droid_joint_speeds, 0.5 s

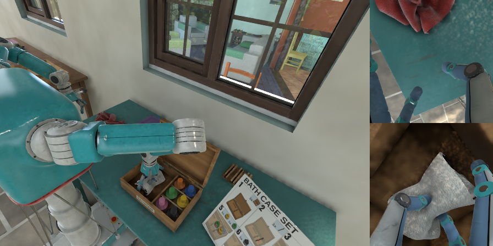R joints 82 69 -125 130 58 -46 -3, 287 -314 46, 1 1 -100, 1 100 1, 10, tips 0 -9 120, 75 0 122, 0 15 120, -84 0 118. L joints 59 89 -82 138 -101 53 2, 297 297 138, 5 -25 -97, 49 -84 24, 45, tips 0 29 123, 96 0 108, 0 -29 124, -96 0 109. Torso joints 512. Base. Camera -80 -699 811, 67 42 -61, 59 -80 10

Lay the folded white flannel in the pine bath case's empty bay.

[-0.05, -0.03, 0.01, -0.04, -0.04, 0.01, 0.02, 1.00, 0.000, 0.000, 0.000, 0.000, 0.000, 0.000, 0.000, 0.000, 0.000, 0.000, 0.000, 0.000, 0.00, 0.00, 0.00, 0.00, 0.00, 0.00, 0.00, 0.64, 0.000, 0.000, 0.000, 0.000, 0.000, 0.000, 0.000, 0.000, 0.000, 0.000, 0.000, 0.000, 0.000, 0.000, 0.000, 0.000]
